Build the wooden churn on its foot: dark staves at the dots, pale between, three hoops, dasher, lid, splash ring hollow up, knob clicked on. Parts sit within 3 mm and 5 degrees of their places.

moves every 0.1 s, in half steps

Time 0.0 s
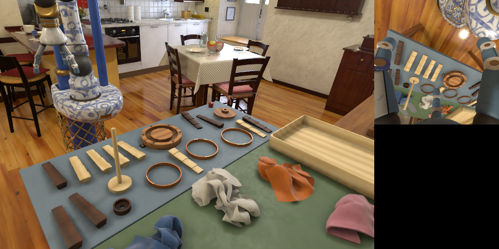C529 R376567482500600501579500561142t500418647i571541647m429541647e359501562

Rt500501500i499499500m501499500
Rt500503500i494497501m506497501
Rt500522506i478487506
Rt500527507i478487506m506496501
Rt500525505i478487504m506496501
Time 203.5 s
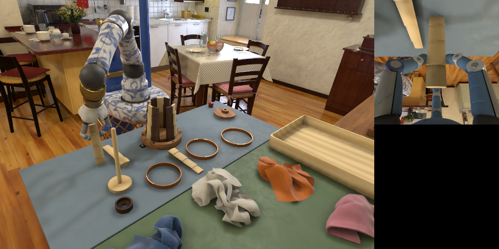C529 R416614437477593527404482479054t500476647i520512647m450529647e435526496

R500500500
Rt500489500i509505500m509495499
Rt500481499i512507499
hold
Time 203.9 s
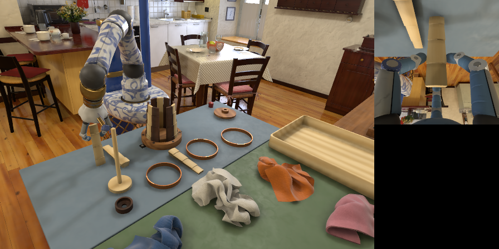C529 R416614437477594527404482479059t500467647i526514646m456525647e435525496

Rt500492500i507505500
Rt500504500i501501500
Rt500507501i498499501
Rt500507500
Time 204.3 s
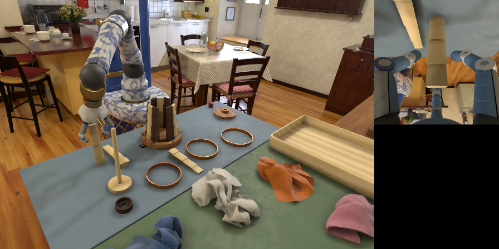C529 R416614437477594527404482479065t500462646i531518646m459524646e435525496

hold
hold
hold
R501504498495500496500
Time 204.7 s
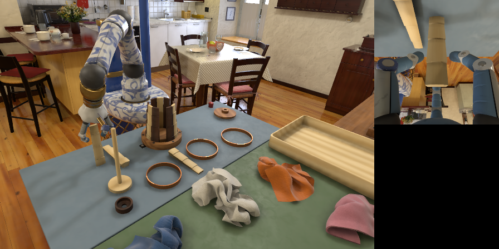C529 R416614437477594527404482479061t500466646i529517647m459524646e435525496

R502510494489500489500
R505514493480502484500
R507516492475502480500
R507518492475502480500
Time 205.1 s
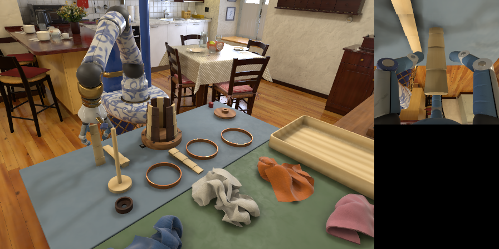C529 R418617435487598515402490481061t500466646i529517647m459524646e432522500

R507518492475502480500
R507512494481502482500
R503508497487502489500
R501504498493500495500
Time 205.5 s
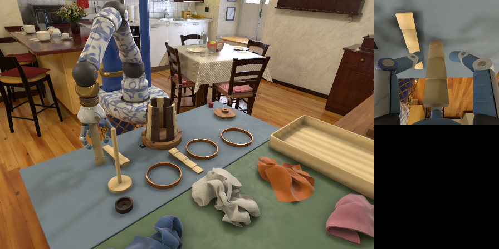C529 R419620434499600501401499484061t500466646i529517647m459524646e428519504

hold
hold
Rt500502501i498499500
Rt500517501i489494501m513492501
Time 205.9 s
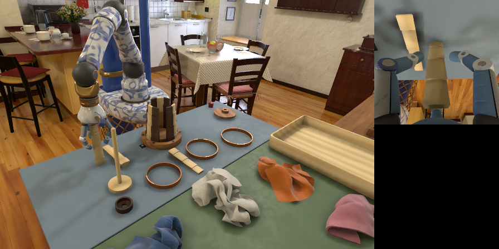C529 R419621434499600500401499483060t500466646i529517647m459524646e428518505

Rm509495503
Rt500515499i489493500m509495503
Ri491494499m511494502
Rm513493500
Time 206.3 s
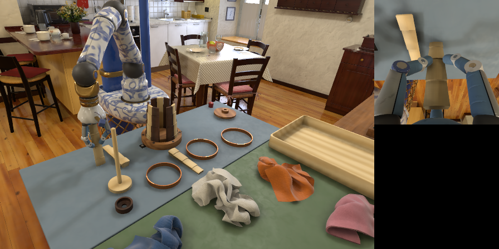C529 R419621434499600500401499483031t500484647i517510647m469518649e428518505

Rm514492498
Rm514492497
hold
hold
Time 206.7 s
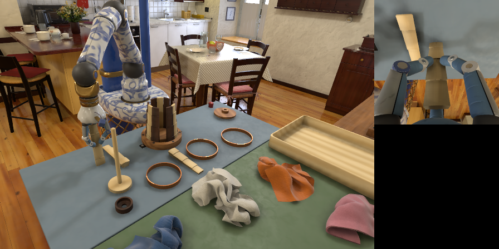C529 R419621434499600500401499483017t500485646i514507647m484509648e428518505

Ri499500499m509495497
Rt500500501i498501499m512493496
Ri496502499m515491495
R500496500t500501500i495503498m515491493
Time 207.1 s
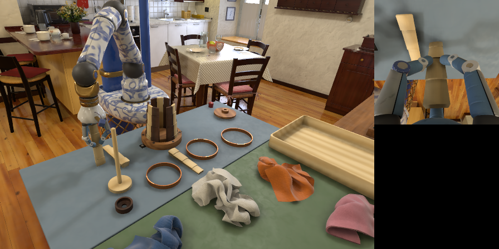C529 R419621434499600500401499483016t500483648i515507647m486508648e428518505

R500478500t500503499i493504498m516490491
R504456501t500504498i491505498m516490490
R517438513500506500500
R536432524501512498500
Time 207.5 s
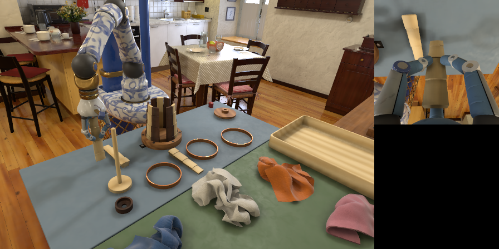C529 R421613434499600500401499485016t500484647i515508647m487508648e429516509

R556440538501516498500
R570454548500520500500
R578460553500524500500
R582462550500524500500
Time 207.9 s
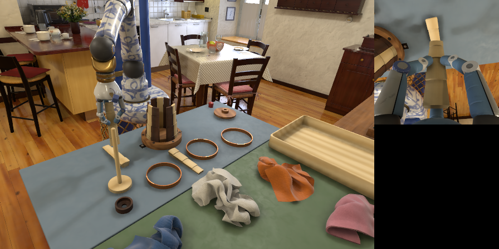C529 R435601444500600499400500500016t500484647i514508647m486508648e434509521

R586468543500524500500
R592474534503524499500
R595482525503526499500
R598488513500524500500
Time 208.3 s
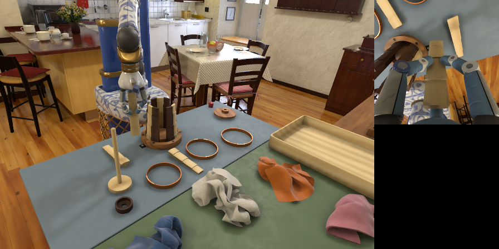C529 R454596452499600499402499518016t500484647i514508647m486508648e439506528

R602494506500524500500
R599498505501524498500
R585502519501520498500
R564506535501516498500
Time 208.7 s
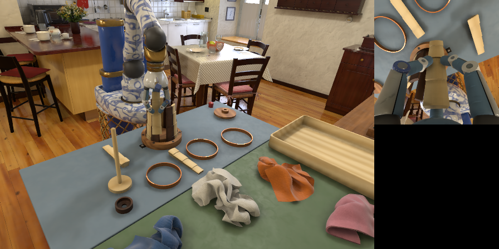C529 R475595454499600500406499534016t500484647i514508647m486508648e445507526

R532516546
R504532546500504500500
R494550532
R498562512e499504485
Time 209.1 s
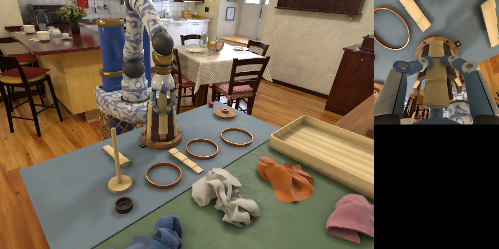C529 R478602463499600500408499539016t500484647i514508647m486508648e445506530

R499558502
R497542501
R499522502
hold
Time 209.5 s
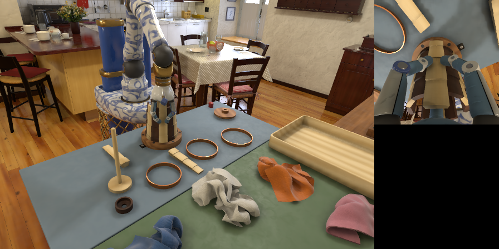C529 R478611464499600500408499538016t500484647i514508647m486508648e446507526

R500500500
hold
R500500500501498498500
R499502502509496499500
R499504502518494503500
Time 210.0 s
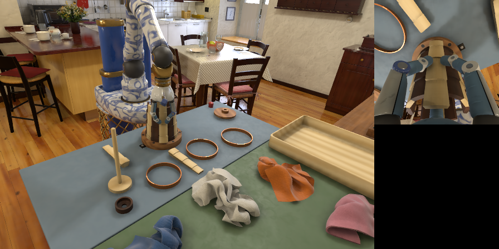C529 R478612464499600502407499537016t500484647i514508647m486508648e446508525

R502504501518496503500
R503504499515498501500
R501504498512500502500
R499506497510500502500
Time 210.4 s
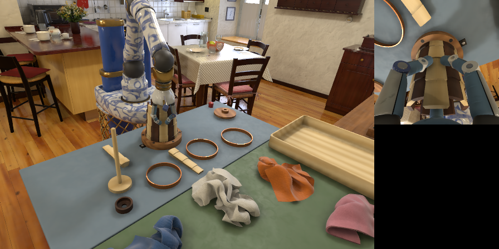C529 R478613464497599514407492535016t500484647i514508647m486508648e448511519

R499504497
R498502499502500501500
R501502498
R502502494
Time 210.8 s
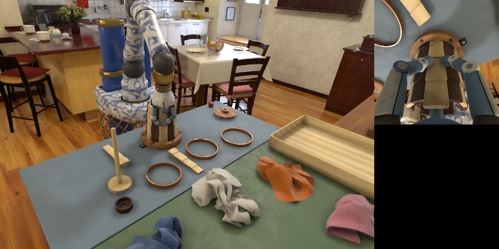C529 R478614464497599517407491535016t500484647i514508647m486508648e449512517

hold
R501500498
R499502502496500499500
R498506506494500498500
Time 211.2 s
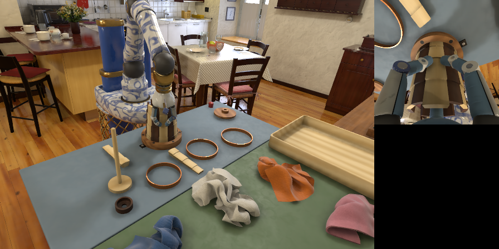C529 R478614463497599516407491535016t500484647i514508647m486508648e449512517

R498506510492500499500
R498504510492500499500
R498504510492500499500
R496506509490500498500
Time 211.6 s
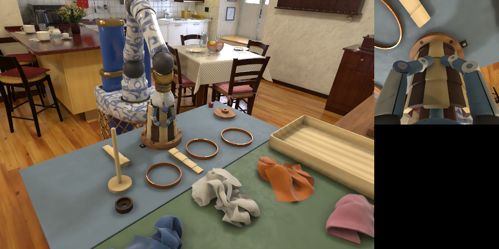C529 R478616465498599510406495535016t500484647i514508647m486508648e448510521

R498506510490500498500
R498506510493500497500
R499508508494500498500
R500506504496500499500
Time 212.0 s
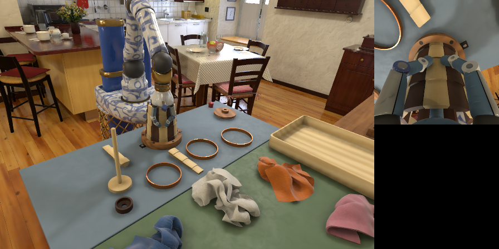C529 R477617467500600504406498535016t500484647i514508647m486508648e447508524

hold
R500500500
hold
Rt500496500i503502500m495503500
Rt500485498i510506498m488507500
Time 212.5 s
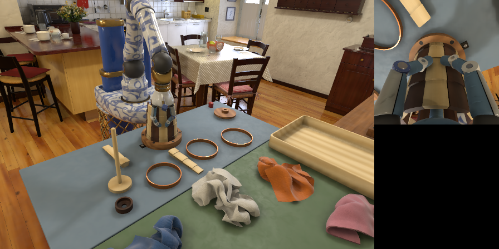C529 R478618467500600503406499535017t500483647i514508647m486508648e447508525

Rt500489496i509505498m485509502
Rt500486497i509505498m483510503
Rt500492501i509505501m484510501
Rt500496503i506504502m486508499
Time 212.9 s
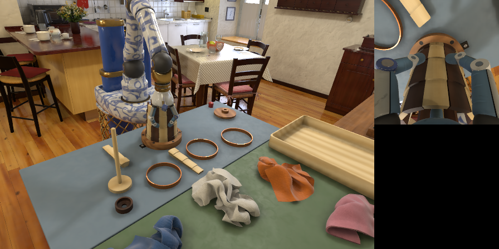C529 R478618467500600504406499535049t500467644i525514645m468518651e447508525

Ri503502502m488507498
Rt500502501m487507497
Rm489506497
hold
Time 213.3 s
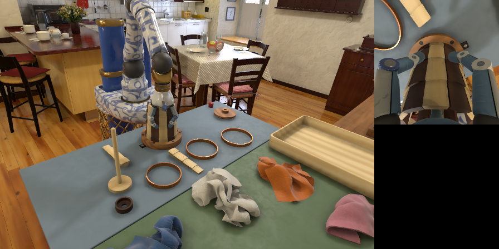C529 R478618467500600504406499535063t500468647i528516647m453527648e447508525

hold
hold
R500476500
R499450502
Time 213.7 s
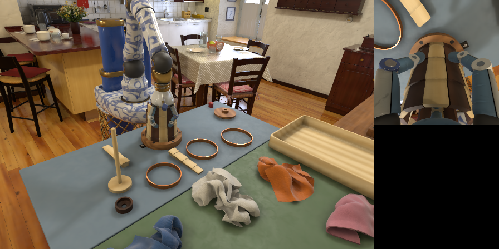C529 R478617467500600504406498535065t500468647i528516647m450529646e446508526

R499422502
R494408500
R470418495499494502500
R442434489499488502500
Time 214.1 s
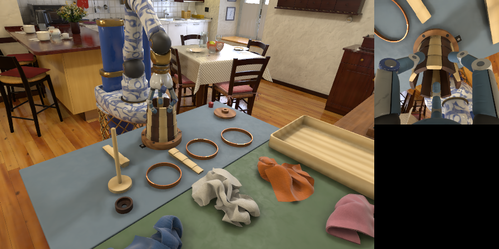C529 R475599467500600503406499534065t500468647i528516647m450529646e443505533

R418464484502482501500
R403494481502478501500
R399516479502476501500
R400530482501474503500
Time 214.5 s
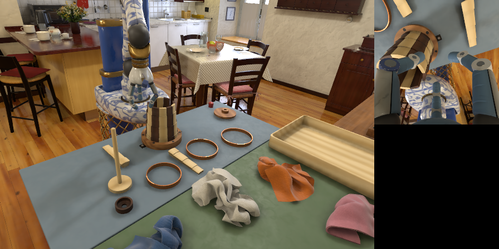C529 R456595463499600503402499519065t500468647i528516647m450529646e438504535

R408546483501474503500
R418560484501474503500
R425572484499476502500
R428578486499476502500
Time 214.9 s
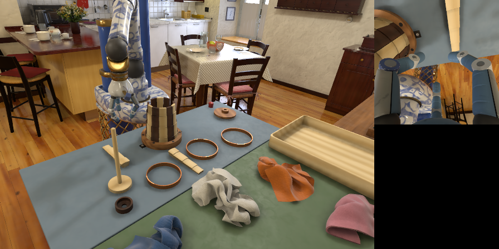C529 R437608459498600504400498500065t500468647i528516647m450529646e436506528

R430578487499476502500
R433578485500478500500
R449582489500482500500e477526447
R467582492499488502500e481528448
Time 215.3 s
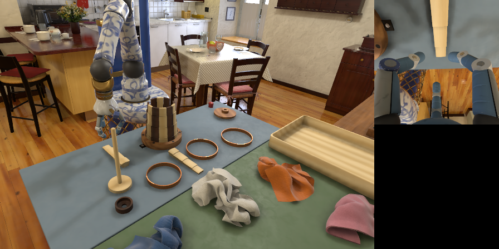C529 R423625456497600505401498484065t500468647i528516647m450529646e432511517

R486566497
R496548499
R500524500
hold
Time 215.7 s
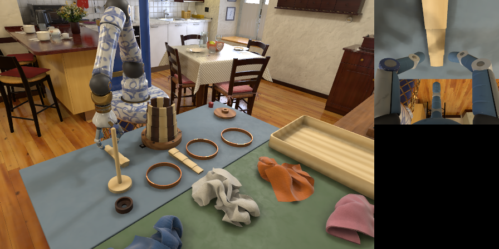C529 R421636456497600504402497481065t500468647i528516647m450529646e431515510

hold
hold
R503514497500498500500
R504528495500496500500
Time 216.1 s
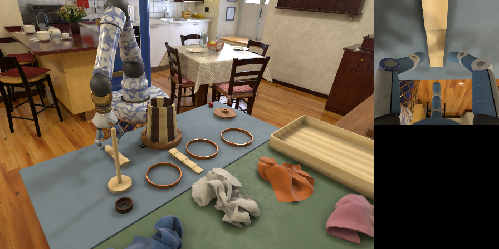C529 R422637456496600504402497481065t500468647i528516647m450529646e431515509

R504530495500496500500
R501526498
R500516500
hold
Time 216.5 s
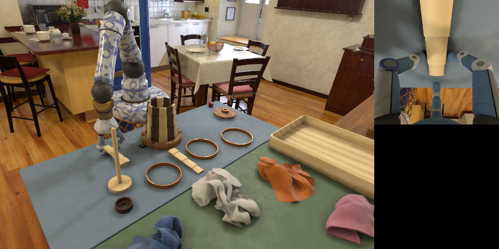C529 R422643455496600504402497479065t500468647i528516647m450529646e431518505

hold
Rt500507500i494497500
hold
Rt500506500
Ri497498500
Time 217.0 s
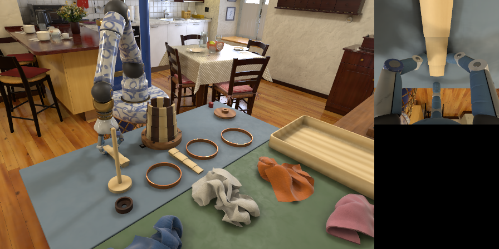C529 R422643455496600504402497479058t500474647i523514647m450529646e431518505

Rt500502499i497498499
Rt500503499i496497499
Rt500504498i495496498
Rt500505499i495495498
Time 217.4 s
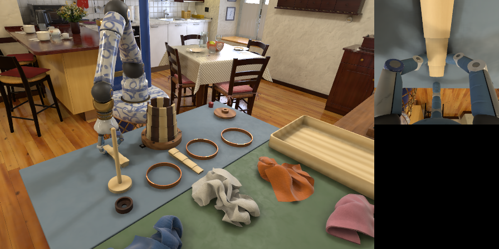C529 R422643455496600504402497479056t500475646i521513647m450529646e431518505

Ri495494498
Rt500505499i495493498
hold
hold
R503486499499500497500
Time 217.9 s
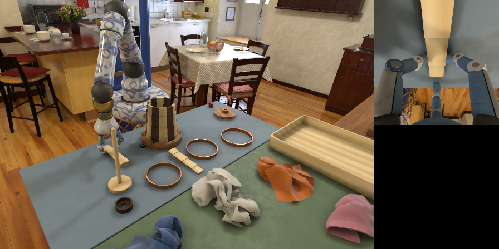C529 R422643455496600504402497479055t500475647i521513647m450529646e431518505

R503472497497500497500
R503460497492500493500
R505456493487500489500
R509452488484500485500
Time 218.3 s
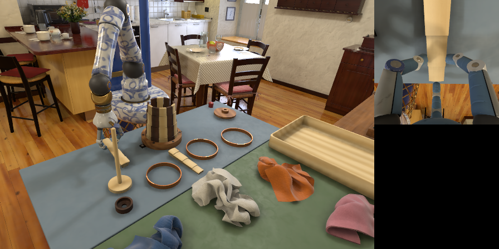C529 R423635454502600498402501479055t500475647i521513647m450529646e429513512

R515452484481500482500
R520456482479500481500
R521460478479500481500
R522464474482498485500
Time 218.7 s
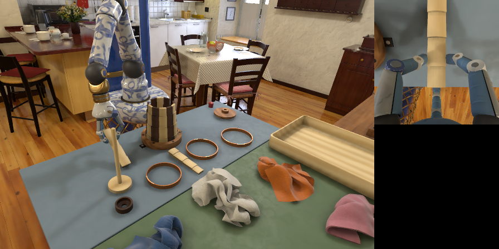C529 R428626450514598483403511479055t500476647i521512647m450529646e425509520

R523468472489498489500
R525474473503500499500
R526476471514500509500
R529476468523500519500
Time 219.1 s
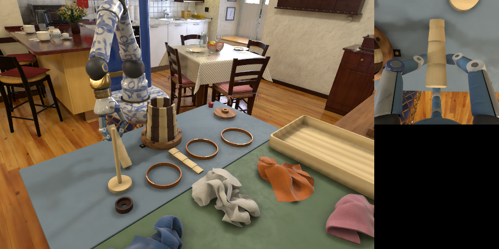C529 R433620444515597484403512478054t500476647i520512647m450529646e427509519

R532476465529500526500
R533480463530500528500
R533482463529502530500
R533484463530502528500
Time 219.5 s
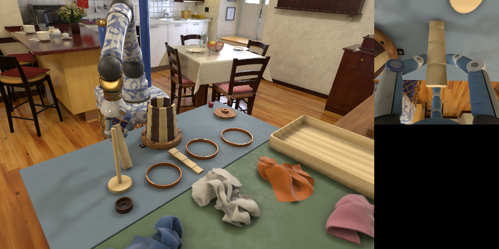C529 R439615437495600506402497479054t500476647i520512647m450529646e437517507

R533490463529500526500
R530498466528498523500
R525502473522500521500
R515502484512500513500
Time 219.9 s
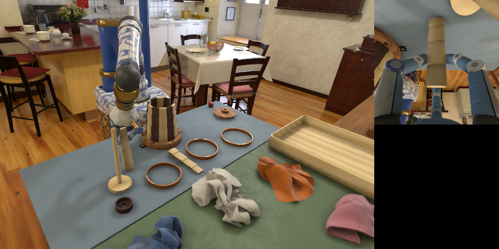C529 R445614430478594525404483477054t500476647i520512647m450529646e446532492

R504502495505500504500
hold
hold
Rt500489500i509505500m508496500
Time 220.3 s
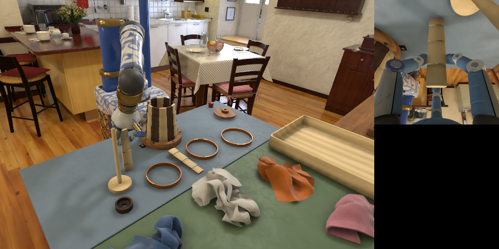C529 R445614429476593527404482477054t500476647i520512647m450529646e447534490

Rt500481499i512507499m510495500
Rt500482498
Rt500492499
Rt500504500i501501500
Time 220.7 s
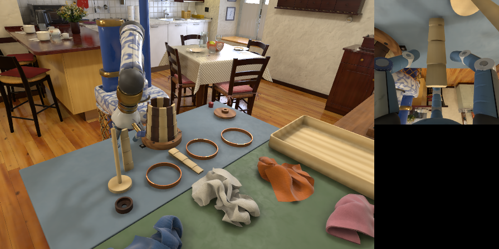C529 R445614429476593527404482477067t500458646i531518646m458524646e447534490

Rt500507501i498499500
Rt500506501i498499501
hold
Rt500502500
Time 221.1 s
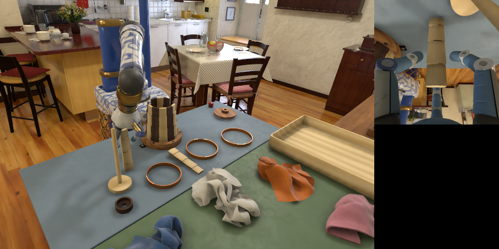C529 R445614429476593527404482477062t500465647i530518647m459524646e447534490

Rt500501500
hold
hold
R501504498493500495500
